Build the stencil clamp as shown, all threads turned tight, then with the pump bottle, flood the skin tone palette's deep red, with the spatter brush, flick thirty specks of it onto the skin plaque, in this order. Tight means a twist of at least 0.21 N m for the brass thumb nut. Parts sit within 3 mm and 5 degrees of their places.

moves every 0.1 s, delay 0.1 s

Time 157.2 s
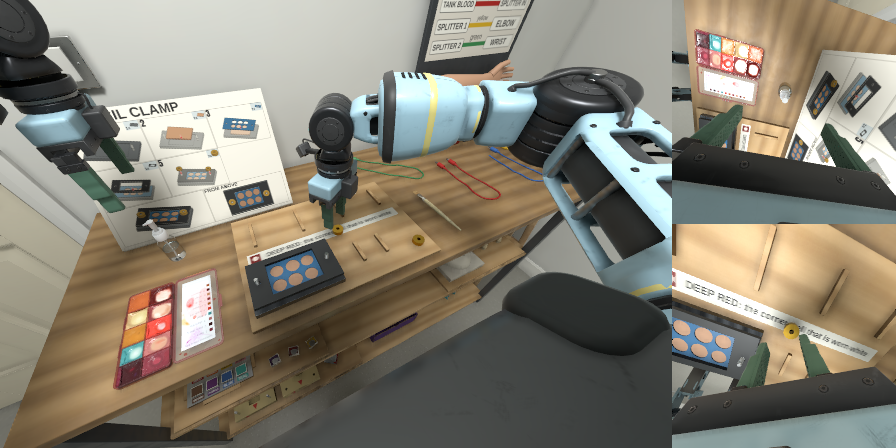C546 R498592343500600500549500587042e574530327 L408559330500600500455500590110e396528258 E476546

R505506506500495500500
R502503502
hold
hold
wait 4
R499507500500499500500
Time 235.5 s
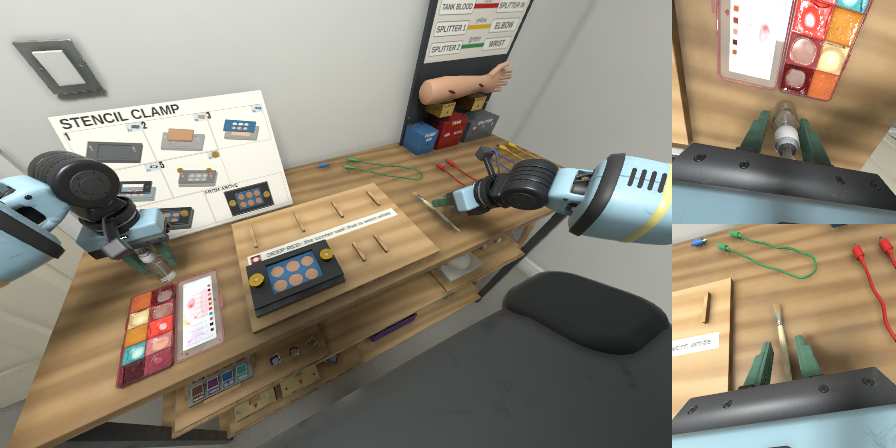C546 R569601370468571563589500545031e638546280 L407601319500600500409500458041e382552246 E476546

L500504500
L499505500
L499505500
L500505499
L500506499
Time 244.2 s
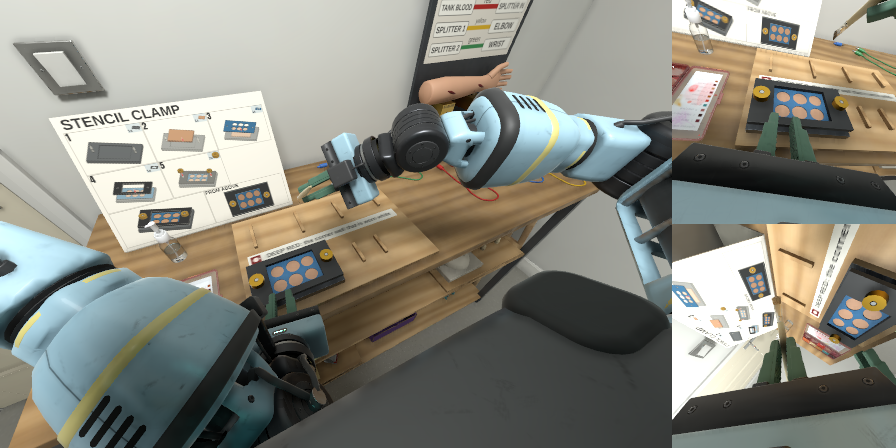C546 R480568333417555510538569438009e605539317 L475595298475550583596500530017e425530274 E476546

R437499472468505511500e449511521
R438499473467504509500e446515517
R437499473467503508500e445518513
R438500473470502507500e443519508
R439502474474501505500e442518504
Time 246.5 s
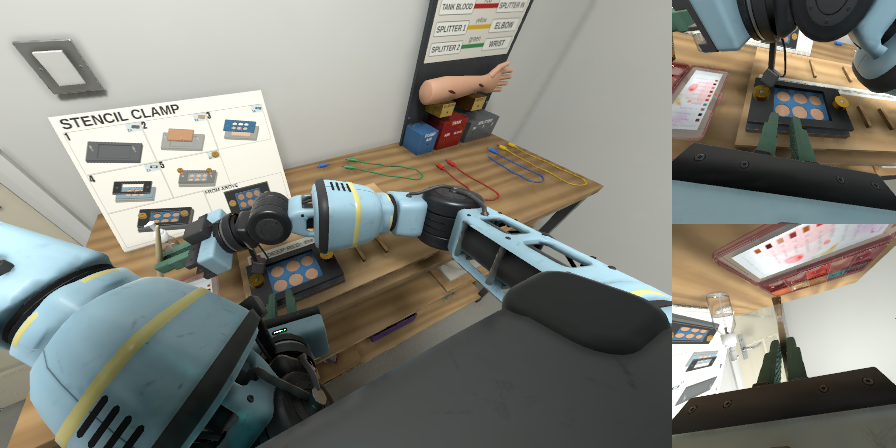C546 R421585307408531478523500403009e549571324 L475595298475550583595500530017e425530274 E476546

R499515499
R500512499
R501509500
R504505502
R505502503
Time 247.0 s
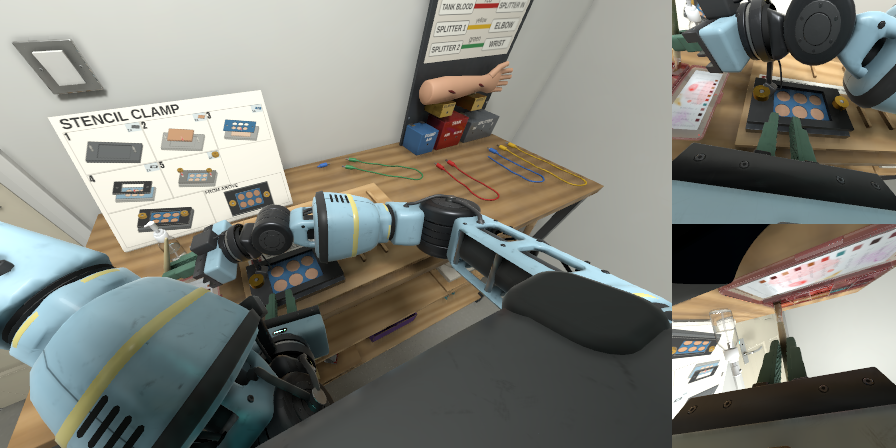C546 R421591307407531478523500403009e549575322 L475595298475550583596500530017e425530274 E476546

R501500500e501496501
R496500496
R492500496
R492501498
R498500501
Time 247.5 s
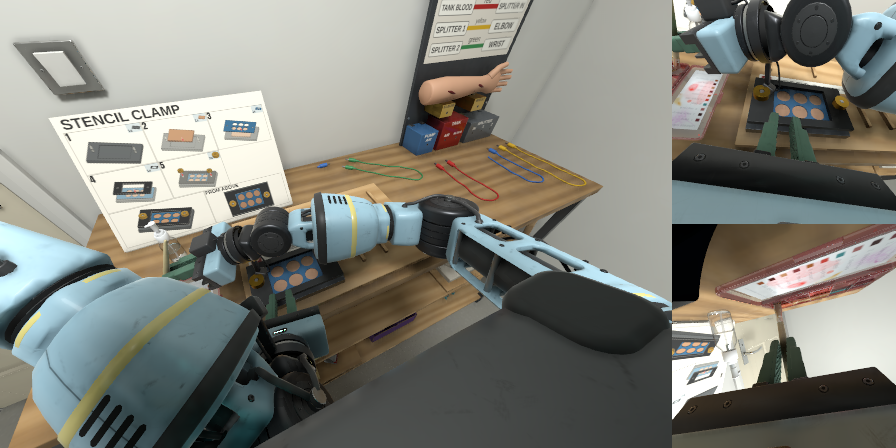C546 R420592306407531478523500403009e549575322 L475595298475550583595500530017e425530274 E476546

R504500504
R508500504
R508500502
R502500499
R496500497
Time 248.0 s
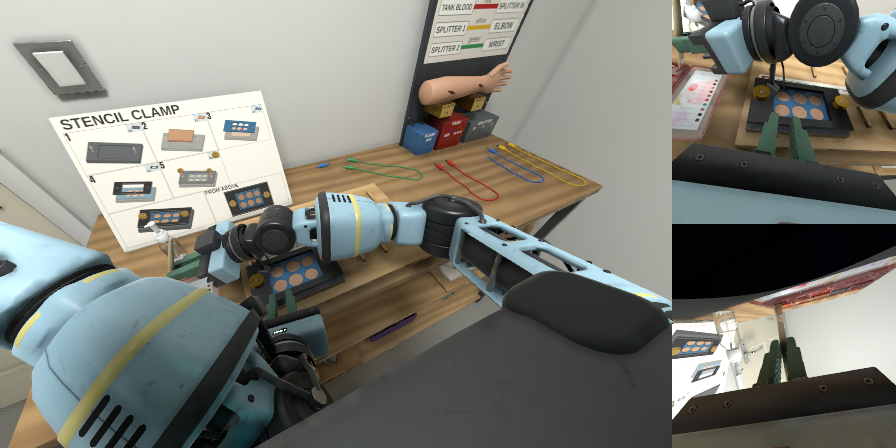C546 R422592307407531478523500403009e550575322 L475595298475550583596500530017e425530274 E476546

R492500496
R492501497
R497500501
R504500504
R509500505
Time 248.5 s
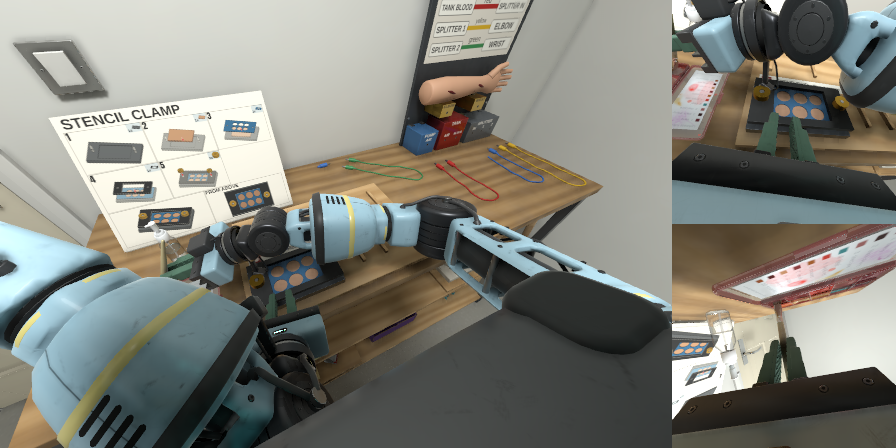C546 R420592307407531478523500403009e548575322 L475595298475550583595500530017e425530274 E476546

R508501502e508497503
R502500499
R495500496
R492500496
R492501498
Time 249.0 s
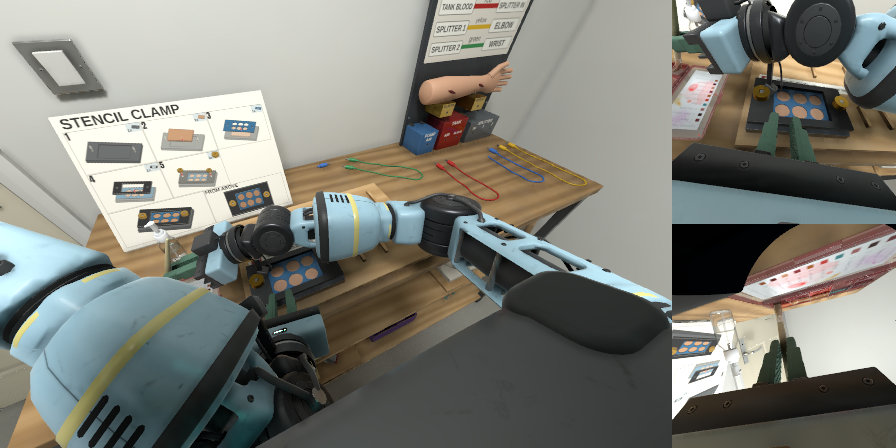C546 R421592306407531478523501403009e549574322 L475595298475550583595500530017e425530274 E476546

R498500501
R504500503
R508500504
R508500503
R502500500
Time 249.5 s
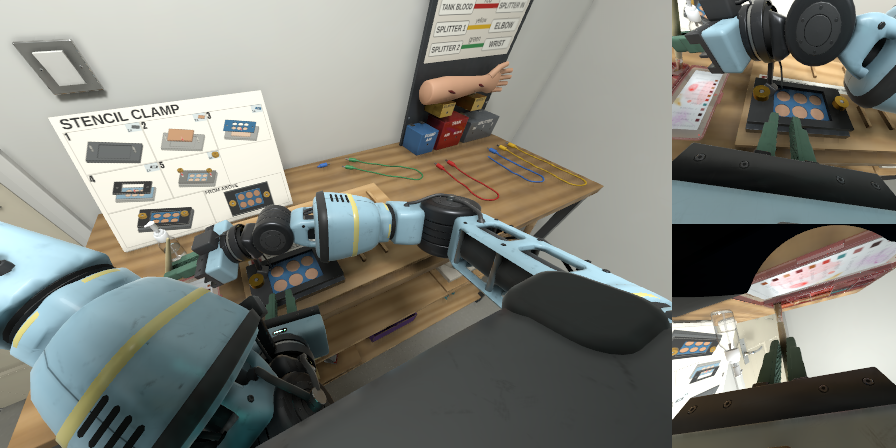C546 R421592307407531478523500403009e549575322 L475595298475550583596500530017e425530274 E476546

R496500496
R492501495
R492501498
R498500501
R504500504
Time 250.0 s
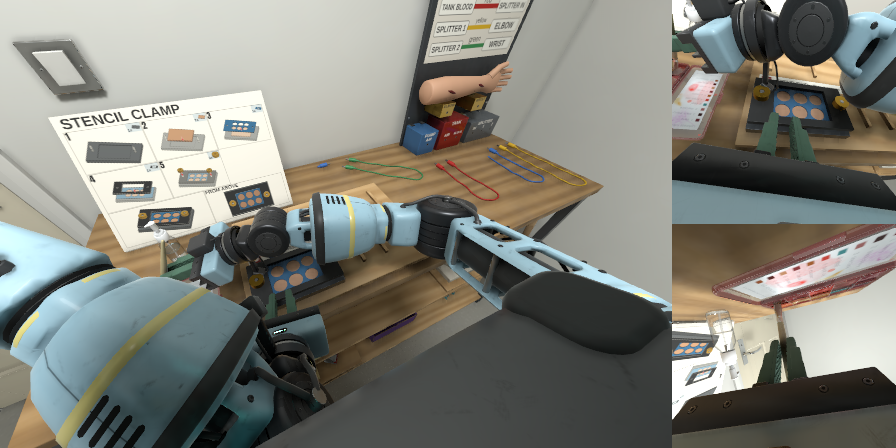C546 R419592306407531478523500403009e548575322 L475595298475550583595500530017e425530274 E476546

R508500504
R508500502e508496502
R502500499
R495500497
R492501496
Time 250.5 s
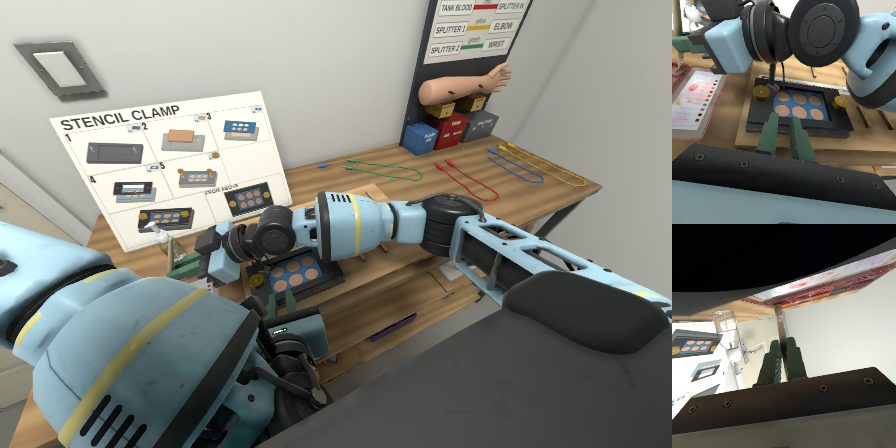C546 R421592307407531478523500403009e550574323 L475595298475550583595500530017e425530274 E476546

R492500498
R498500501
R504500504
R508500504
R508500502
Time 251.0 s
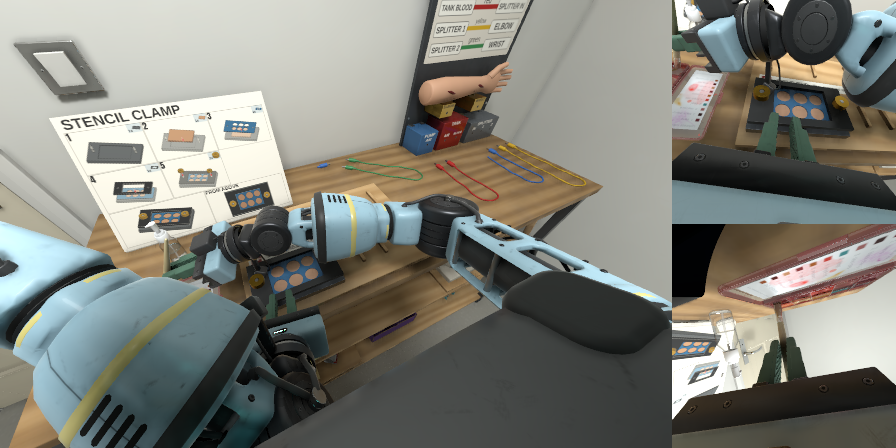C546 R420592307407531478523500403009e549575322 L475595298475550583596500530017e425530274 E476546

R502501499
R496500497
R492500496
R492500498
R498501501
